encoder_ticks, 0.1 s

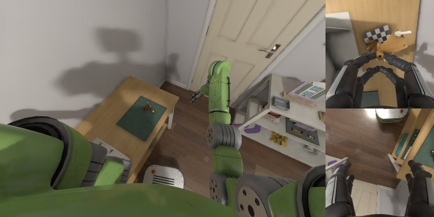R joints -2 6 72 33 124 143 36, 568 -177 277, 0 0 -100, 0 100 0, 126, tips 18 -74 147, 18 74 147, -18 74 147, -18 -74 147. L joints 89 -9 70 50 125 138 -80, 78 647 228, -4 5 -100, 46 89 2, 11, tips 18 14 146, 18 -13 146, -18 -5 145, -18 5 145. Torso joints 837. Base. Camera 101 14 870, 53 9 -85, 17 -99 0
2023,2114,2868,2419,3455,3677,2456,126,18,-74,147,18,74,147,-18,74,147,-18,-74,147,3063,1945,2842,2615,3473,3616,1139,11,18,14,146,18,-13,146,-18,-5,145,-18,5,145,837,0,0,2048

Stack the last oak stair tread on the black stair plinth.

2023,2114,2868,2419,3455,3677,2456,126,18,-74,147,18,74,147,-18,74,147,-18,-74,147,3064,1949,2833,2620,3477,3607,1149,0,18,-5,137,18,14,132,-18,20,130,-18,-19,131,837,0,0,2048
